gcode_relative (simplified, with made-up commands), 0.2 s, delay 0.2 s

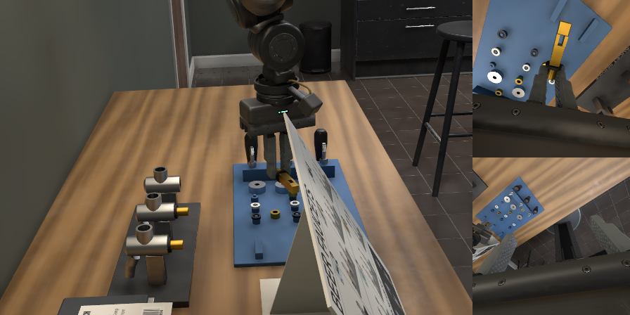R 456 20 511, 0 0 -100, 0 -100 0, 110. L 364 395 117, 0 0 -100, 76 65 0, 13. Camera 67 1291 552, 35 -85 -40, -93 -36 -5

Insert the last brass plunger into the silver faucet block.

T2 G91 G1 X8.0 Y-3.2 Z-6.3 A-0.1 B0.2 C1.7 S0.0
